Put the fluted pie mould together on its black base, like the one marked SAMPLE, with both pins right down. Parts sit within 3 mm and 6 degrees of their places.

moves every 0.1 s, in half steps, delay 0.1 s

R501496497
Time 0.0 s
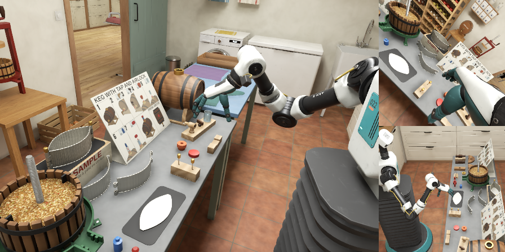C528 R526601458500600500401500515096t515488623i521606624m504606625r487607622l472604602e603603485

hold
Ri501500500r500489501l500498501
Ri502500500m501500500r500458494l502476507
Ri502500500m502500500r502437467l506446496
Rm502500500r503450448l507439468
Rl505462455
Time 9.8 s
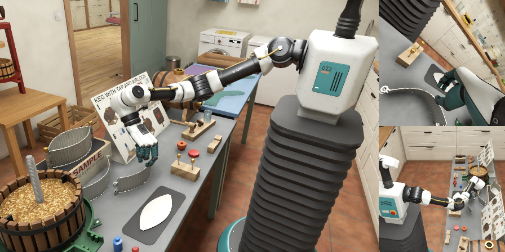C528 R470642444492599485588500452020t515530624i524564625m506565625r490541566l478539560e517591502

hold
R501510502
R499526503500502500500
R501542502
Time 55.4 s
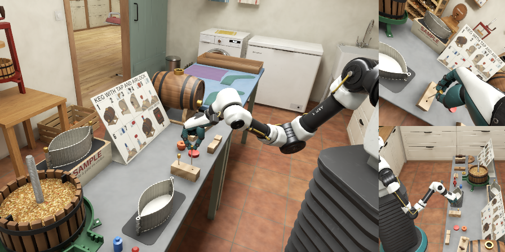C528 R510629455499600500406499533005t515536624i524554625m506559625r490540562l479540557e601621463

R444492429502474499500
R454496441500478500500
R470500462498484501500
R486504481
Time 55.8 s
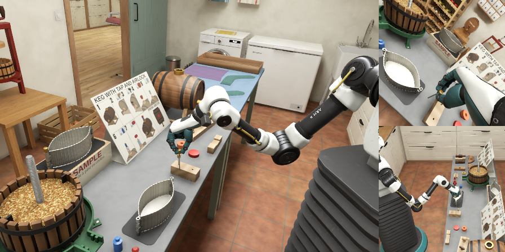C528 R499627441500600500401500516005t515536624i524554625m506559625r490540562l479540557e590620446

R497504492500496500500
hold
Rt499503500m500497499
hold
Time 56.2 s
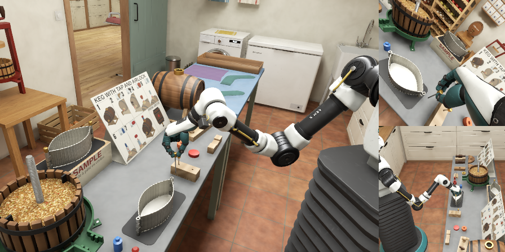C528 R497628438501600500401501511005t515536624i524554625m506559625r490540562l479540557e589620444

R502498499
hold
hold
hold
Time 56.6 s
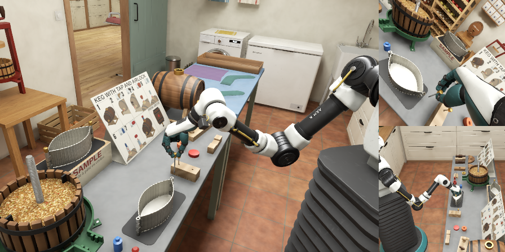C528 R497628438500600500401500511006t515536625i524554625m506559625r490540562l479540557e589620444

hold
hold
R504494500
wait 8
R502498496
R500498493501500502500
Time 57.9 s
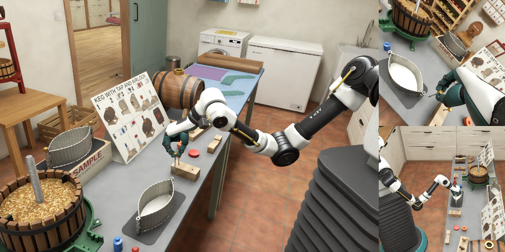C528 R497628438500600500401500512006t515536625i524554625m506559625r490540562l479540557e589620444

R500500488
R499498487
R497498488
R497498488499500503500
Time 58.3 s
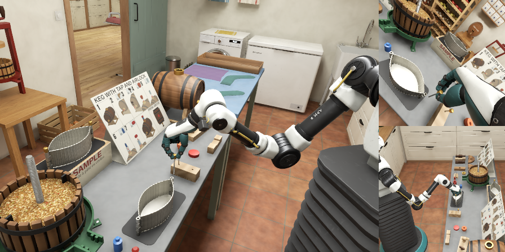C528 R496628436500600500401500512006t515536625i524554625m506559625r490540562l479540557e589620442

R500500488
R500500488
R498500489
R499500491501500502500
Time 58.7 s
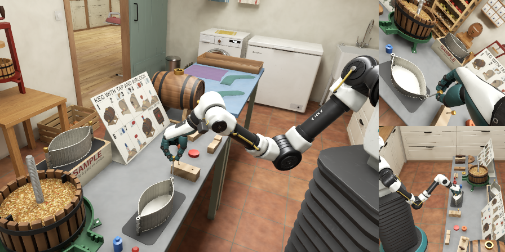C528 R495629434499600500401499512006t515536625i524554625m506559625r490540562l479540557e589621439

R501502494
R502502496
R502502499
R502502499
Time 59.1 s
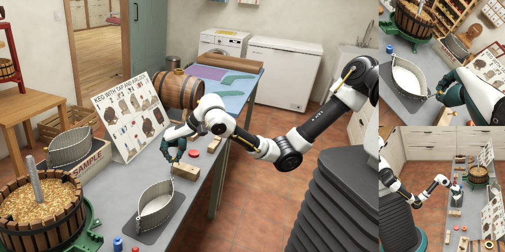C528 R495630433498600500401498512006t515536625i524554625m506559625r490540562l479540557e589621438

R502504499
R503506498
R503506498
R503508498
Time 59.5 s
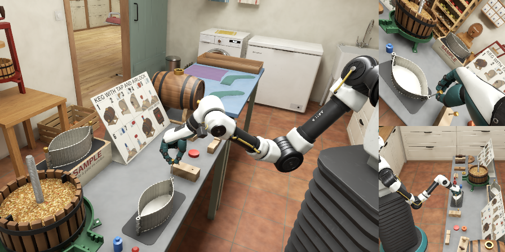C528 R495632433498600500401498512006t515536625i524554625m506559625r490540562l479540557e590621438

R502508499
R503508501
R503508501
R503508498
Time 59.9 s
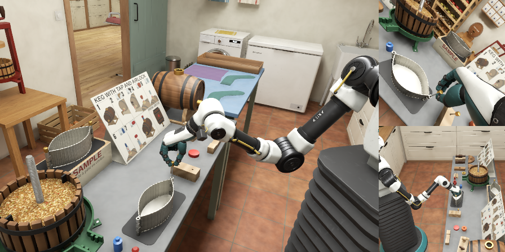C528 R495634434498600500401498512006t515536625i524554625m506559625r490540562l479540557e591622438

R503504498
R502500499
hold
hold
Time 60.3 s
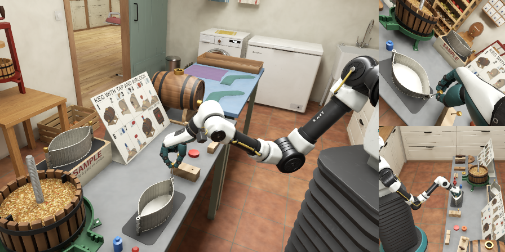C528 R495636434498600500401498512006t515536625i524554625m506559625r490540562l479540557e592622438

hold
R502512499t500505498m500496499r500501499
R503530498l500500499
R503542498
R502542496r500500499
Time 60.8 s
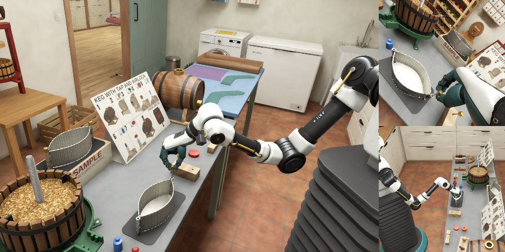C528 R495639434498600500401498511005t515536625i524554625m506559626r490541562l479540556e593623438

R501532497
R502520499t499504499m500497499
R503508498t500501500m500499500
R503504498t500499500i500501500m500501500
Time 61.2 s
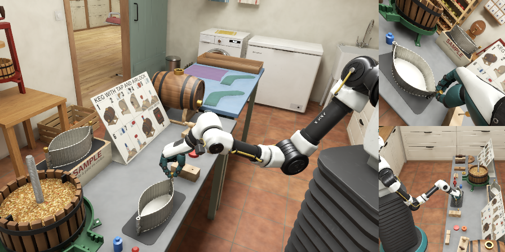C528 R495646434498600500401498512005t515536624i524554625m506559626r490541561l479540556e595624438

R502500499t500497500i500504500m500503500
Rt500495500i500506500m500506500
R502498499t500494500i500508501m500507500r500500502l500500502
Rt500496500m500503500
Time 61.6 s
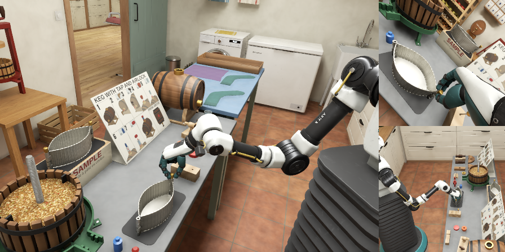C528 R495647434498600500401498512012t515533625i524558625m506562626r490541561l479540556e596624438

Rr500500502l500499502
R503486498i500502500r500500502l500500502
R503470498r500500502
R503458512500496500500r500500502
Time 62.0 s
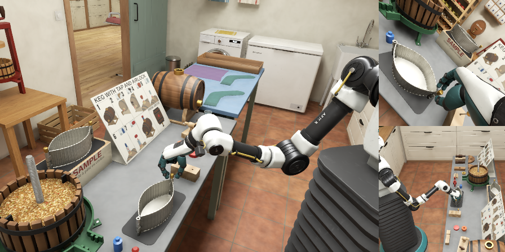C528 R495647433498600500401498512020t515529625i524563626m506565626r490541564l478539558e596624438

R505454535500488500500l501500501
R510462565500480500500
R513480589499472498500
R515492599499468498500
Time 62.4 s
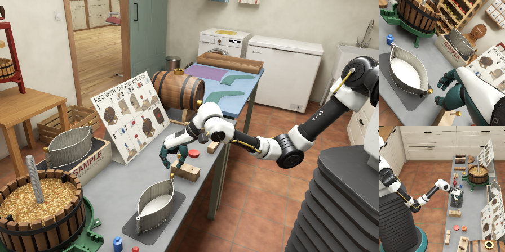C528 R496639440498600500400498504021t515529625i524564626m506565626r490541565l479539559e594622449

R514496598499466498500
R512496584499470498500
R511496566500476500500
R509496544500484500500
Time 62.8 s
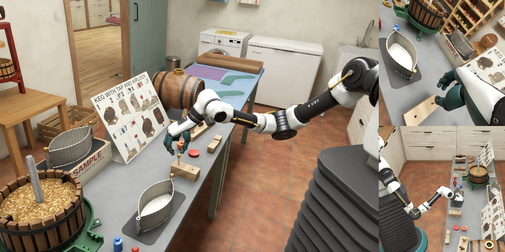C528 R498639460500600500402500481021t515529625i524564626m506565626r490541566l479539559e598611479

R504496526
R501496513500496500500
hold
hold
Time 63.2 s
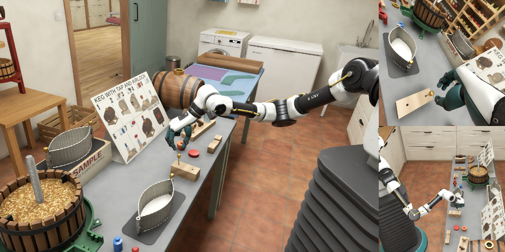C528 R499638467500600500404500473021t515529625i524564626m506565626r490541566l479539559e600605487

hold
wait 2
R505510490
R507522481
R506530482
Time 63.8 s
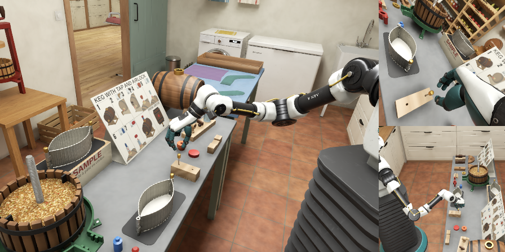C528 R499639467500600500404500473021t515529625i524564626m506565626r490541566l479539559e600606487

R504530491t500506500i500494500m500494500
R503524493
R501512497t500506500i500494500m500494500
R502502499t500506500i500494500m500494500
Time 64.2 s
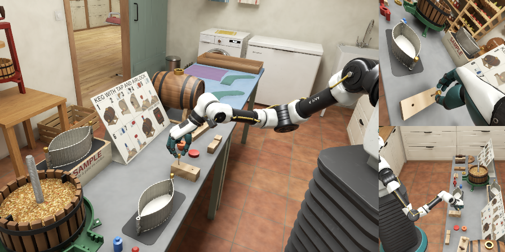C528 R500646465500600500404500473012t515533625i524560626m506560626r490541566l479539559e602610483

R502498499t500505500i500494500m500494500
Rt500502499i500498499m500498499
Rt500505498i499498498m500498498r500500499l500500499
Ri499499499m500499498r500500498l500500498
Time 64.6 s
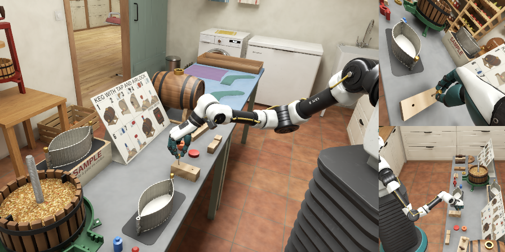C528 R500647465500600500404500473006t515535625i524556626m506556626r490541566l479539559e602610483

Rt501505499
Rr500500498l500500498
hold
hold
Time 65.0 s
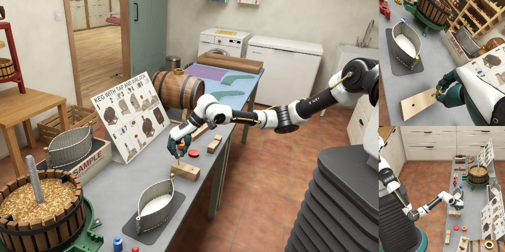C528 R500647465500600500404500473006t515536625i524557626m506557625r490541564l479539557e602610483

R502480499
R502458499
R501430497
R500414496
